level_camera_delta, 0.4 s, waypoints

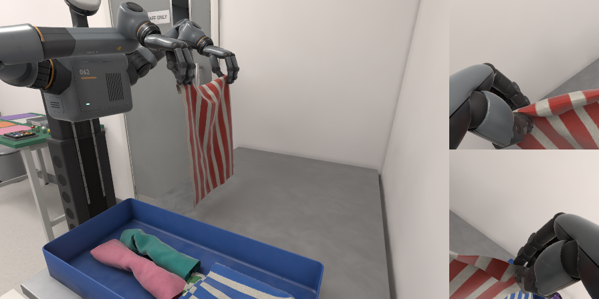R -108 39 690, 24 96 -14, 85 -28 -46, 0, tips 17 43 121, 24 56 124, 6 55 123, -13 51 121. L 6 50 890, 24 96 -13, -84 27 46, 0, tips 17 -45 120, 25 -58 124, 6 -57 124, -13 -54 121. Base. Camera 1260, 0 32 95, 100 0 0

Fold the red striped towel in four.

R500500500t502516493i499487495m500496498r500500500 L500500500t502487494i499512495m500505498r500500500 B500500500
